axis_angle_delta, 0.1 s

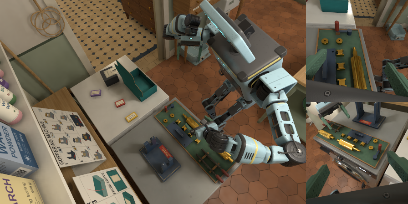R 362 -102 334, 42 68 -60, 86 -52 2, 110. L 469 224 186, 1 -82 -57, -100 0 -1, 110. Base. Camera 767 550 1108, -11 -51 -85, -93 37 -9

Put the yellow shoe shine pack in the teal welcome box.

right position: 0.0 0.0 0.0
left position: 0.0 0.0 0.0
base: 1.5 -3.5 1.4
